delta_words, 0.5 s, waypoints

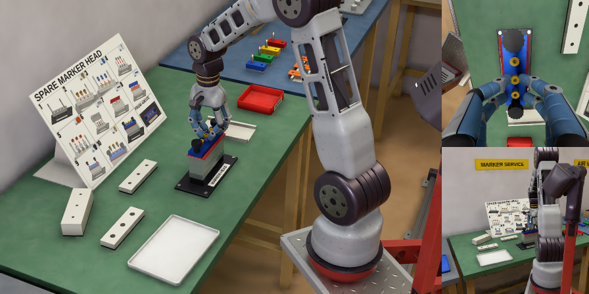R -36 948 1475, 1 100 0, -91 1 42, 8, tips 19 -12 147, 18 12 147, -18 21 147, -18 -21 147. Base. Camera 1078, 0 56 83, 100 0 0

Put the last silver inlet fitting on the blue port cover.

R right 0 tipaway 0 open 2t500499500i500501500m500501500r500499500 B500500500
